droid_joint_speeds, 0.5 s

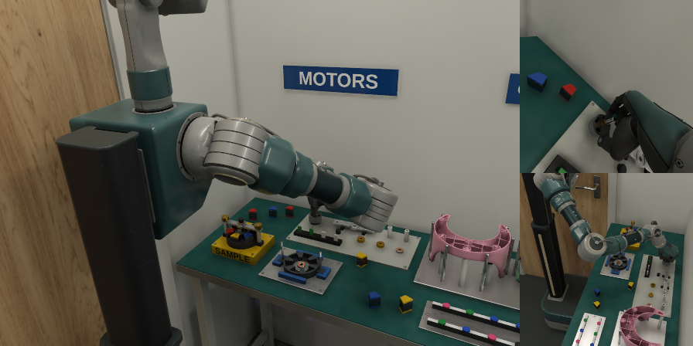R joints 49 36 -70 86 30 -54 51, 617 -104 34, 1 2 -100, 99 12 2, 2, tips 18 34 106, 19 57 108, 6 45 63, -10 42 56, -22 41 51. Torso joints 771. Base. Camera -541 -541 737, 80 44 -41, 46 -89 -7

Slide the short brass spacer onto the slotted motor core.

[0.04, 0.03, 0.00, 0.06, 0.03, -0.05, 0.01, 0.94, -0.002, -0.014, 0.005, -0.002, 0.017, 0.004, 0.000, 0.000, 0.000, 0.000, 0.000, 0.000, 0.000, 0.000, 0.000, 0.000, 0.000, 0.000, 0.000]
